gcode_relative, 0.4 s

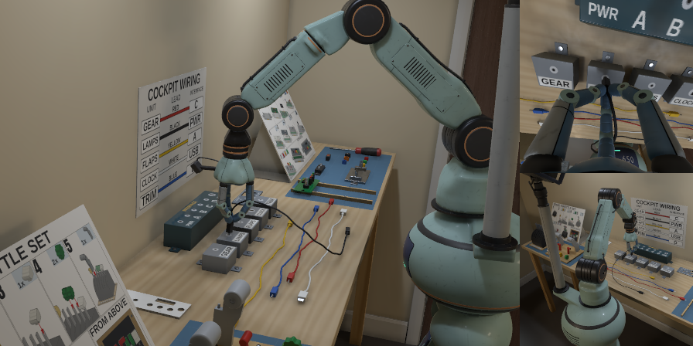R 515 157 87, -1 0 -100, -34 -94 0, 3, tips 0 -9 146, 10 6 147, -6 4 145. Base. Camera 95 1558 636, 24 -93 -29, -96 -27 7

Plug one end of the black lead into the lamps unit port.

G91 G1 X3.5 Y2.0 Z0.0 A0.0 B0.0 C0.0 S0.0
M100 (thumb) 0.0 -1.8 1.2
M100 (index) 3.3 1.4 1.7
M100 (middle) -2.6 1.9 1.6
